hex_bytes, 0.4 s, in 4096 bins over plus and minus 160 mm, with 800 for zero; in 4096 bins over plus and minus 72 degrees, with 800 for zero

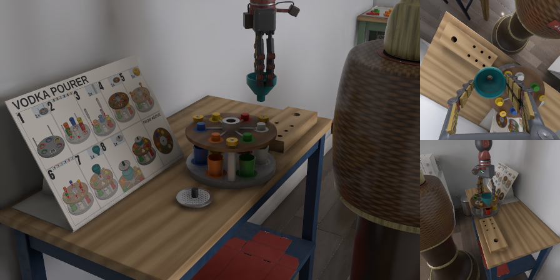R 133 412 1338, 2 100 1, 10 1 -99, 78. Camera 1448, 0 41 91, 100 1 0

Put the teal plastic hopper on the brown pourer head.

4D8B5E75F8008008006EE
